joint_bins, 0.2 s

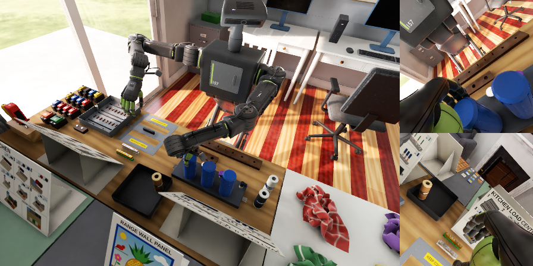R joints 105 81 -93 127 -105 70 -139, 426 -308 267, 0 -1 -100, 99 13 0, 52, tips 15 14 124, 21 81 126, 4 81 125, -12 81 122, -28 83 109. L joints 87 -3 -94 37 117 -112 -134, 488 19 163, 0 -1 -100, 100 3 0, 54, tips 16 -12 124, 21 -80 126, 4 -81 125, -13 -75 122, -28 -77 109. Torso joints 365. Base. Camera 964 266 891, -63 -28 -72, -45 89 5

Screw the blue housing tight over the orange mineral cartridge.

128 128 128 128 128 128 128 139 128 128 128 128 128 128 128 128 128 128 128 128 128 128 128 128 130 128 131 128 130 133 146 130 135 128 128 124 128 128 125 128 128 127 128 128 127 128 128 128 128 128
